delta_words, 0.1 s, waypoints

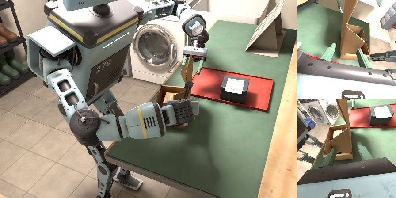R 103 684 893, 11 51 85, 99 0 -13, 65. L 164 689 1154, -31 50 -81, -94 -2 35, 66. Base. Camera 1662, -3 59 81, 100 5 0

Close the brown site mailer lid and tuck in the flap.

R right 2 down 1 away 17 cw 3 close 11 L left 6 down 1 near 16 ccw 3 close 12 B500500500
